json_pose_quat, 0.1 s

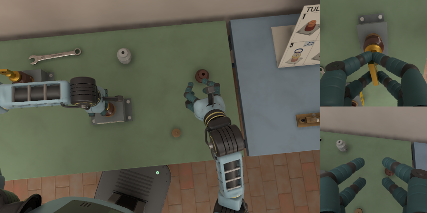R 519 -144 346, 63 39 -67, 53 -85 0, 26, tips 19 -21 131, 19 21 131, -19 21 131, -19 -21 131. L 394 156 233, -1 2 -100, -96 -28 1, 0, tips 19 4 128, 19 -8 130, -19 -6 130, -19 12 131. Base. Camera 332 -79 1127, 13 4 -99, 29 -96 0
{"right": {"position": [0.519, -0.144, 0.346], "rotation": [0.113, -0.879, -0.250, -0.391], "gripper": 0.026, "thumb": [0.019, -0.021, 0.131], "index": [0.019, 0.021, 0.131], "middle": [-0.019, 0.021, 0.131], "ring": [-0.019, -0.021, 0.131]}, "left": {"position": [0.394, 0.156, 0.233], "rotation": [0.004, -0.799, 0.601, 0.010], "gripper": 0.000, "thumb": [0.019, 0.004, 0.128], "index": [0.019, -0.008, 0.130], "middle": [-0.019, -0.006, 0.130], "ring": [-0.019, 0.012, 0.131]}, "base": [0.000, 0.000, 0.000]}

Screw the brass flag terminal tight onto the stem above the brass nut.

{"right": {"position": [0.519, -0.143, 0.347], "rotation": [0.112, -0.879, -0.251, -0.390], "ring": [-0.019, -0.020, 0.131]}, "left": {"position": [0.394, 0.159, 0.234], "rotation": [0.002, -0.798, 0.603, 0.008], "thumb": [0.018, -0.019, 0.113], "index": [0.019, 0.032, 0.096], "middle": [-0.019, 0.032, 0.096], "ring": [-0.019, -0.032, 0.095]}, "base": [0.000, 0.000, 0.001]}
